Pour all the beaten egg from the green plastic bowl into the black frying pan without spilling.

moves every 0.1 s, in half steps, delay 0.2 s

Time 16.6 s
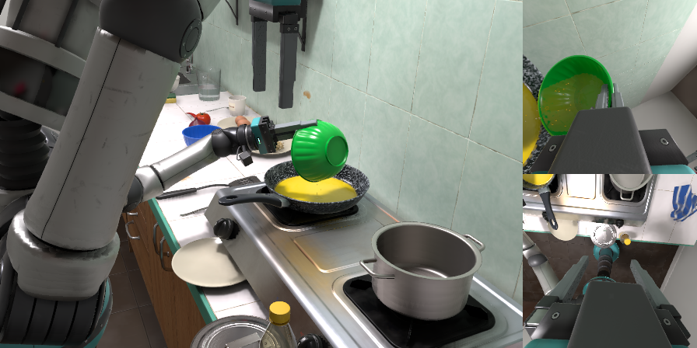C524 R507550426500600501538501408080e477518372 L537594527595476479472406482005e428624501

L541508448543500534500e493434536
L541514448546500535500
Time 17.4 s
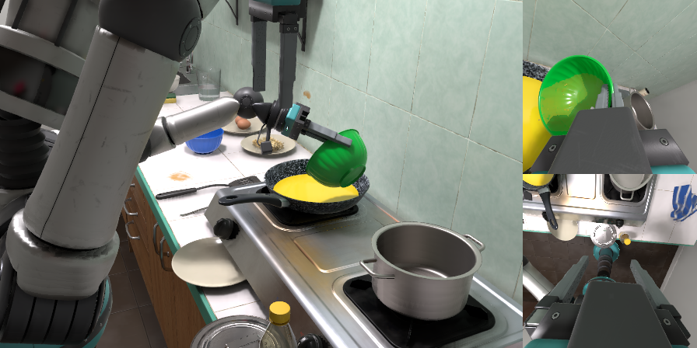C524 R507550426500600501538500408080e477517372 L553599505590541483514436425005e437599509

L514522455547510533500
L509528457547512533500
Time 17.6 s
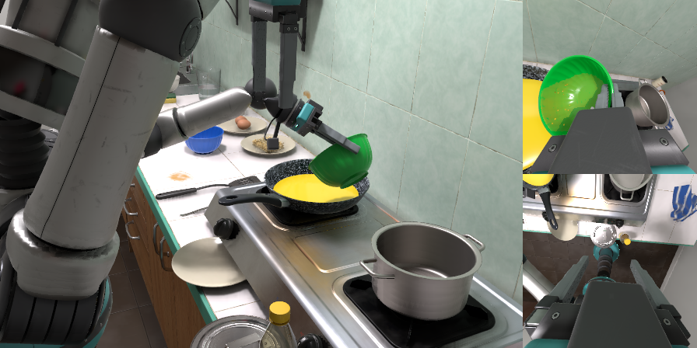C524 R507550426500600501538500408080e477517372 L556601500583555489519453414005e444594507

L501532460548516530500
L495536460550518527500
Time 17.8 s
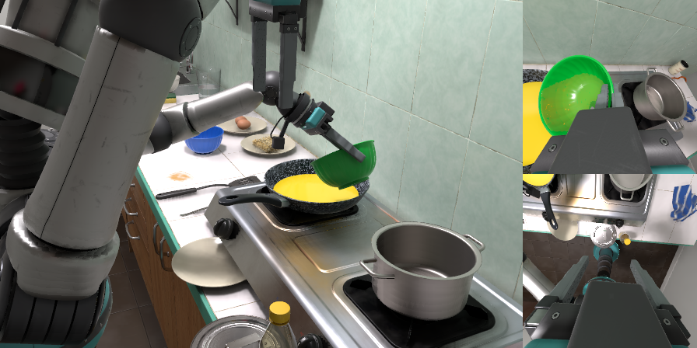C524 R507550426500600501538500408080e477517372 L557604495575566496520472406005e450591505

L489540461549522526500
L482542460546526524500
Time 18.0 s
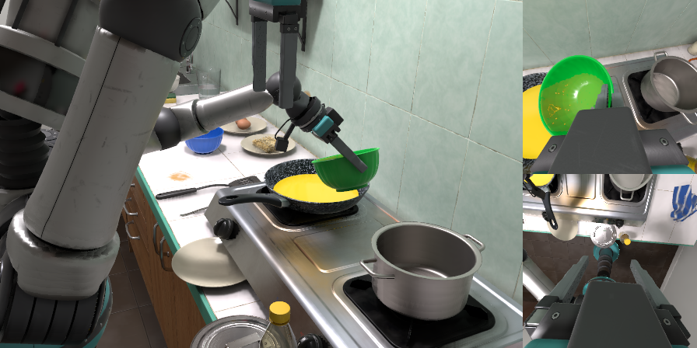C524 R507550426500600501538500408080e477517372 L556608491568573505515492402005e454589502

L474536448537536517500e502492499
L468530437526544508500
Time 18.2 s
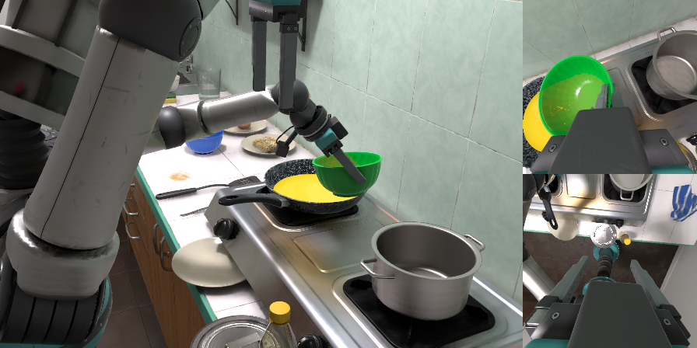C524 R507550426500600501538500408080e477517372 L555613487562577513506511401005e457588501

L466534431512550504500
L466546431503550501500
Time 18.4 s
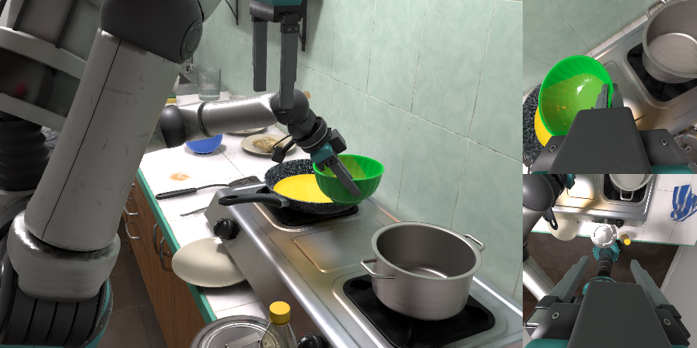C524 R507550426500600501538501408080e477518372 L550617478562578509484523404005e455588502

L478560453500534500500
L488570479498516501500
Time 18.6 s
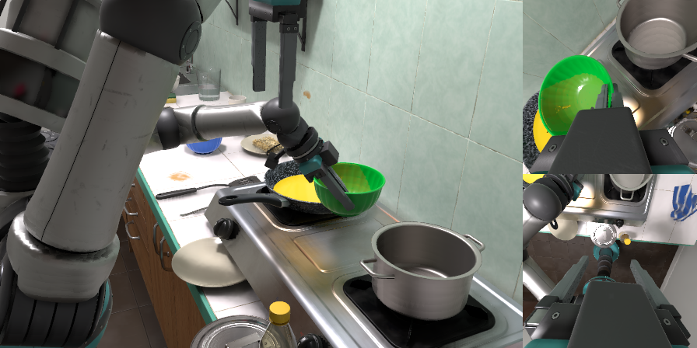C524 R507550426500600501539501408080e477518372 L547621472562579500470524408005e452591503

L496566493498506501500
L499552498
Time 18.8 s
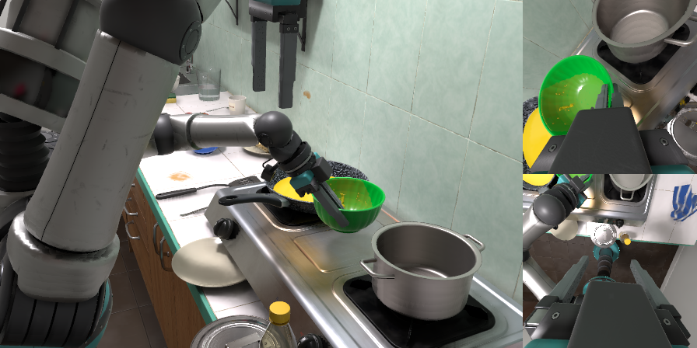C524 R507550426500600501538501408080e477518372 L546629470562579496464523410005e451595504

L500538500
L500526500
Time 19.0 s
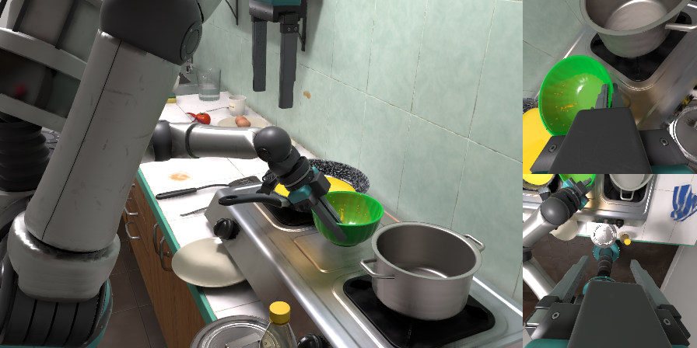C524 R507550427500600501538501408080e477518372 L546635469562579495463523410005e450598504

L500518500
L500510500
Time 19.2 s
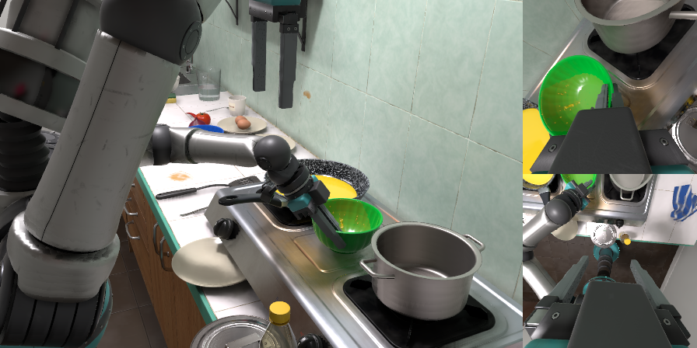C524 R507550426500600501538501408080e477518372 L546638469562579495463523410005e449599504

L500506500
L500502500
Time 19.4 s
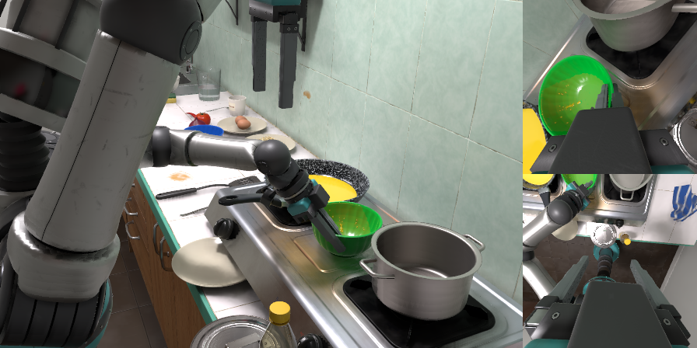C524 R507550426500600501538501408080e477518372 L546640469562579495463523410005e449600504

hold
hold
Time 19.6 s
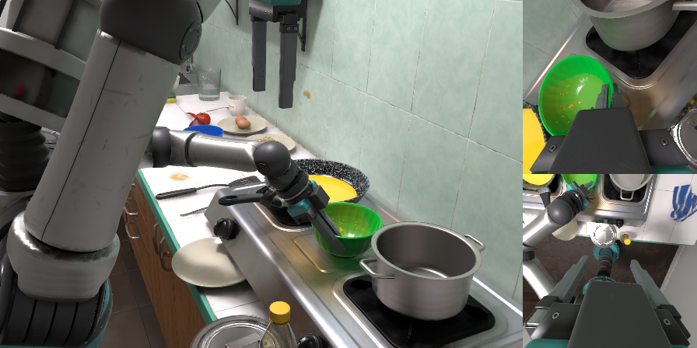C524 R507550426500600501538501408080e477518372 L546640469562579495463523410005e449600503

L500502500500500500521
hold
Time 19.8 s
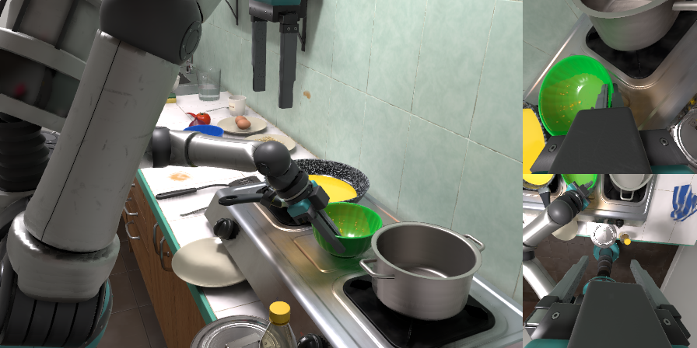C524 R507550426500600501538501408080e477518372 L546640469562579495463523410005e449600503

L500500500
hold
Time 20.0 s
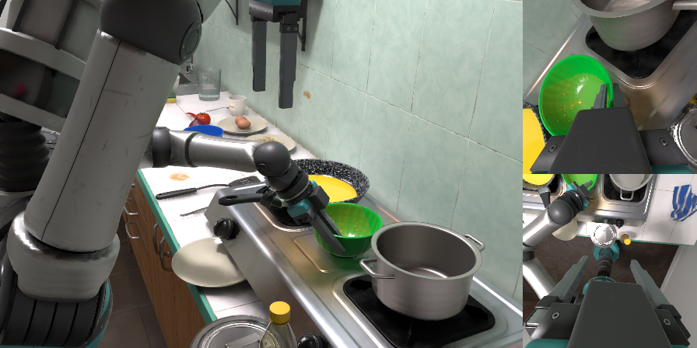C524 R507550426500600501538501408080e477518372 L546640469562579495463523410024e449600503

hold
hold
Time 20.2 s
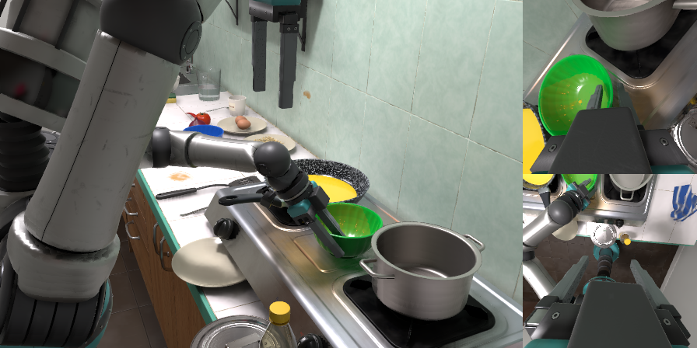C524 R507550426500600501538501408080e477518372 L546640469562579495463523410026e449600503

L498494501500500500512
L493482498
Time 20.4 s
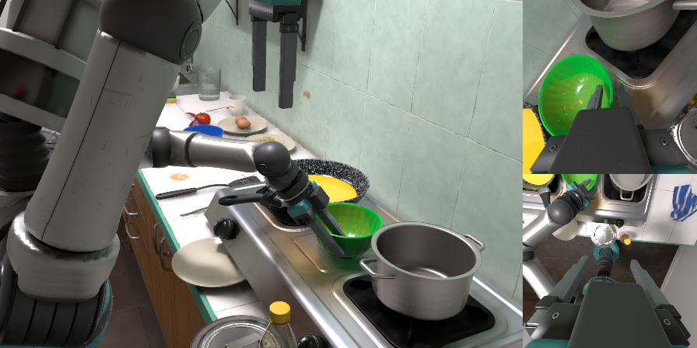C524 R507550426500600501538501408080e477518372 L546640469562579495463523410026e449600503

L486464496500500500513
L477440493
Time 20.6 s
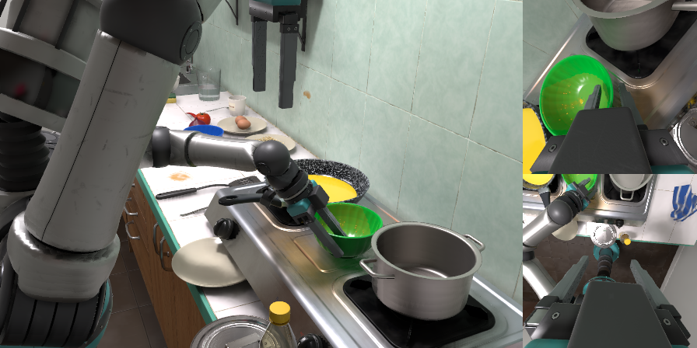C524 R507550426500600501538501408080e477518372 L545638469562579495463523410038e449599504

L472420493500500500507
L472410493e496456508
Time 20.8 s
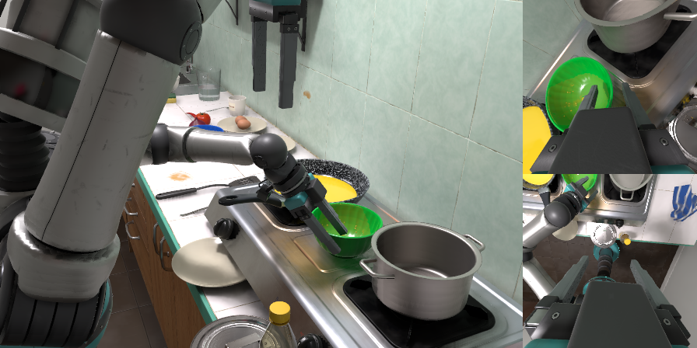C524 R507550426500600501538501408080e477518372 L542630468562578495463523410049e448597505

L477410495500500500506e496448508
L484412497e506454500
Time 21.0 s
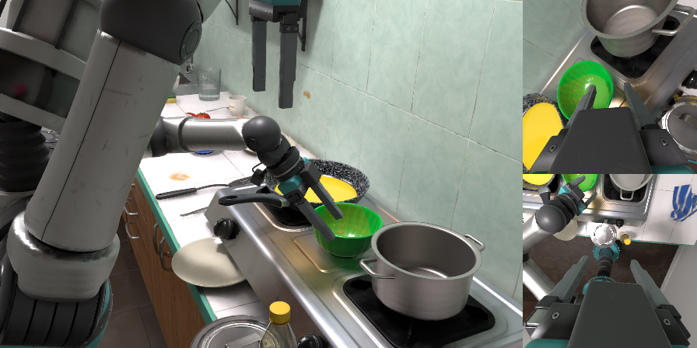C524 R507550427500600501538501408080e477518372 L539622468562578495464523410052e447592506

L489426498e509466497
L495446498
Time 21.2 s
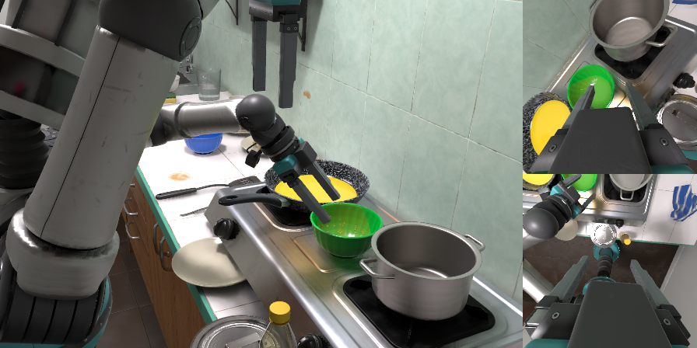C524 R507550426500600500538500408080e477517372 L537612467562578496464524410058e447587506

L497470499
L500488500
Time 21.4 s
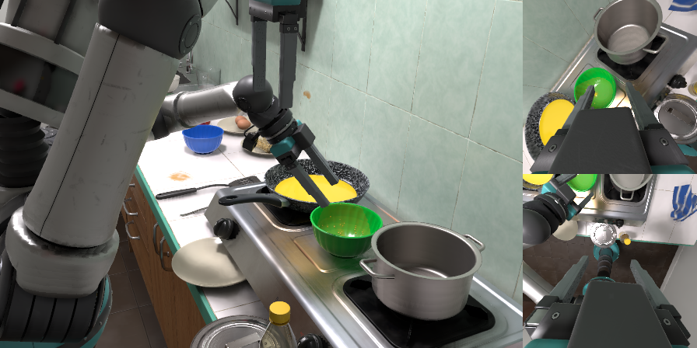C524 R507550426500600501538500408080e477517371 L536606467562578495464524410058e448584506

hold
hold
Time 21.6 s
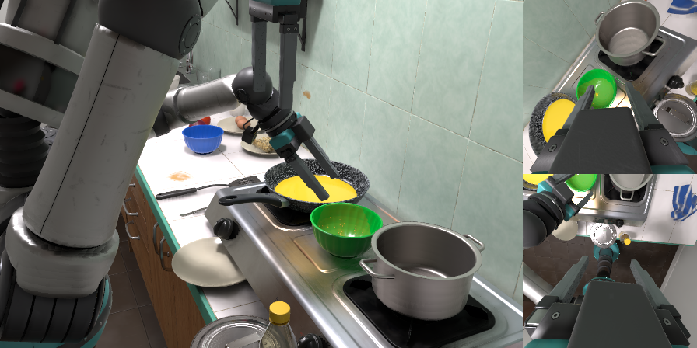C524 R507550426500600501538501408080e477517371 L536604467562578495464524410058e448583506

hold
hold
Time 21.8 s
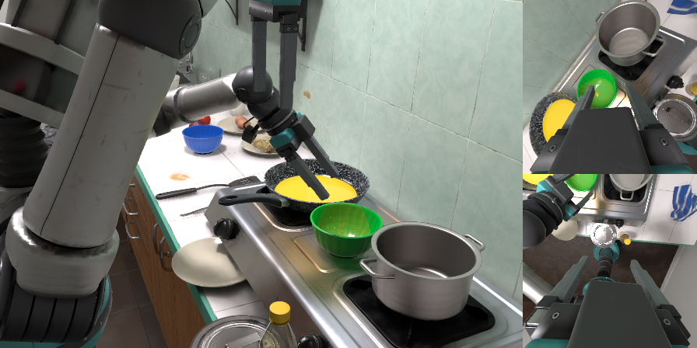C524 R507550426500600501538501408080e477517371 L536604467562578495464524410058e448583506

hold
hold
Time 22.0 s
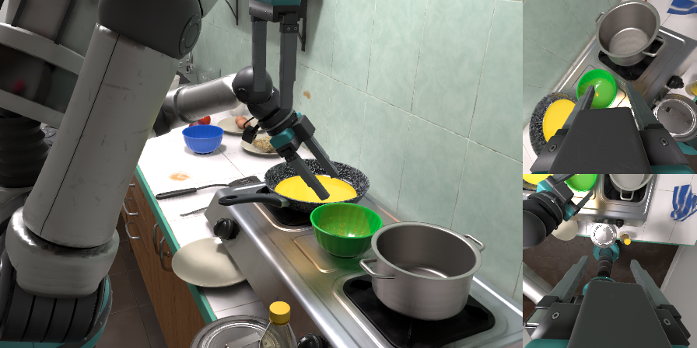C524 R507550426500600501538501408080e477517371 L536604467562578495464524410058e448583506

hold
hold
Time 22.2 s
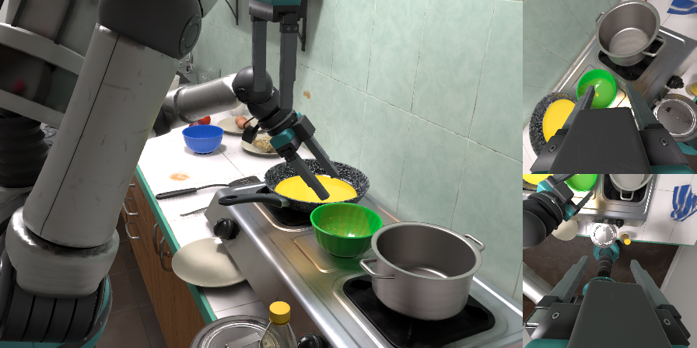C524 R507550426500600501538501408080e477517371 L536604467562578495464524410058e448583506

hold
hold
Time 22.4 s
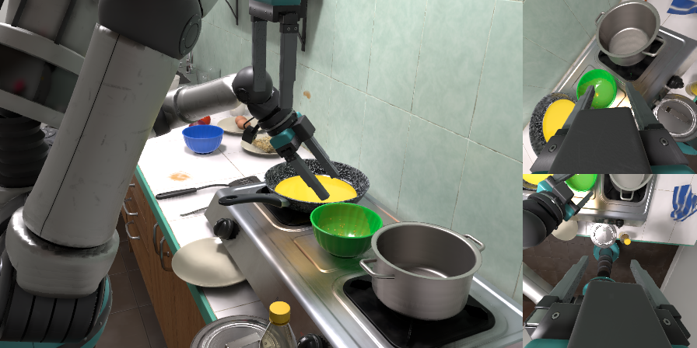C524 R507550426500600501538501408080e477517371 L536604467562578495464524410058e448583506

hold
hold
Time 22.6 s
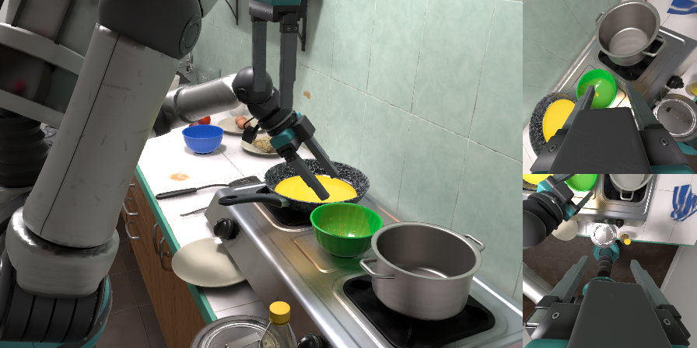C524 R507550426500600501538501408080e477517371 L536604467562578495464524410058e448583506

hold
hold
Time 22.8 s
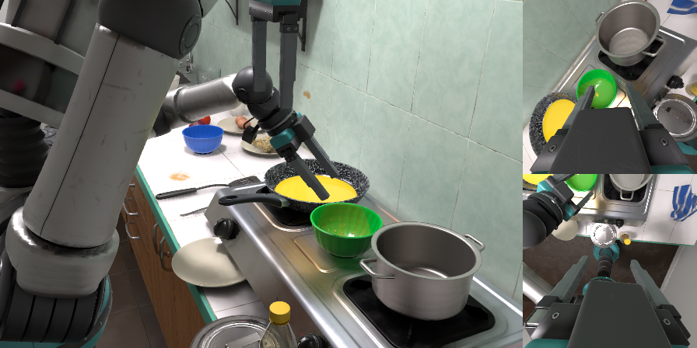C524 R507550426500600501538501408080e477517371 L536604467562578495464524410058e448583506

hold
hold
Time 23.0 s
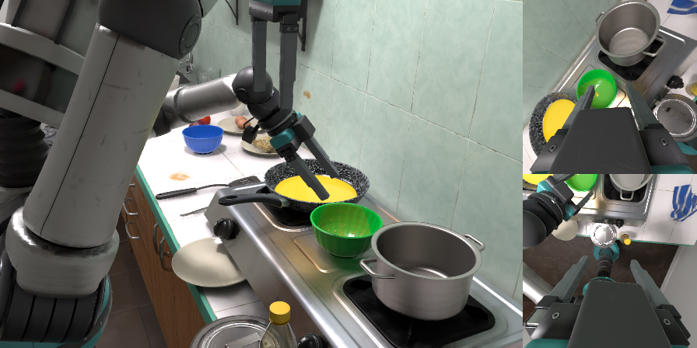C524 R507550426500600501538501408080e477517371 L536604467562578495464524410058e448583506

done
